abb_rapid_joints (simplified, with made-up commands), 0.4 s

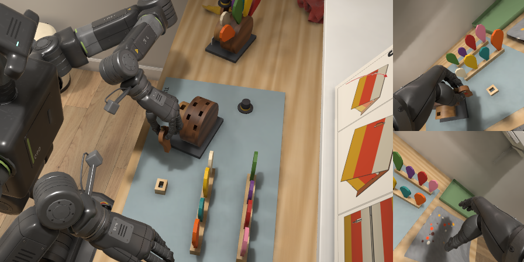R joints 122 65 -72 110 -94 97 -136, 464 -302 291, 0 0 -100, 100 0 0, 96, tips 15 -12 123, 21 106 124, 4 106 125, -13 107 122, -28 104 102. L joints 114 34 -77 128 75 -98 86, 420 69 188, 1 0 -100, -100 8 -1, 10, tips 13 -32 126, 22 -57 126, 4 -58 126, -10 -40 66, -21 -39 60. Torso joints 184. Base. Camera 634 -600 1073, -12 61 -78, 98 19 0
T_ROB_R: MoveAbsJ [122.2,64.9,-71.9,110.5,-93.6,97.1,-135.6], v10, fine, tool0;
T_ROB_R: g_MoveTo 96.0;
T_ROB_R: Set_thumb [15.0,-12.0,123.1];
T_ROB_R: Set_index [21.1,105.6,124.2];
T_ROB_R: Set_middle [4.0,106.3,125.3];
T_ROB_R: Set_ring [-12.5,106.7,121.6];
T_ROB_R: Set_little [-28.1,104.4,102.2];
T_ROB_L: MoveAbsJ [113.9,34.3,-77.5,127.5,74.6,-97.7,86.0], v10, fine, tool0;
T_ROB_L: g_MoveTo 10.4;
T_ROB_L: Set_thumb [13.2,-32.3,125.6];
T_ROB_L: Set_index [21.6,-57.0,125.9];
T_ROB_L: Set_middle [3.6,-58.3,125.5];
T_ROB_L: Set_ring [-10.1,-39.8,66.2];
T_ROB_L: Set_little [-21.4,-39.3,59.6];
Set_torso [183.6];
Set_base [0.0,0.0,0.0];

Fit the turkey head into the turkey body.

T_ROB_R: MoveAbsJ [122.2,65.0,-71.9,110.4,-93.6,97.1,-135.7], v10, fine, tool0;
T_ROB_L: MoveAbsJ [113.7,53.0,-69.6,126.9,83.2,-93.1,61.8], v300, fine, tool0;
T_ROB_L: g_MoveTo 0.0;
T_ROB_L: Set_thumb [14.4,-41.1,122.4];
T_ROB_L: Set_index [21.2,-58.4,125.2];
T_ROB_L: Set_middle [4.6,-56.7,123.9];
T_ROB_L: Set_ring [-10.2,-40.6,65.4];
T_ROB_L: Set_little [-21.0,-39.4,59.7];
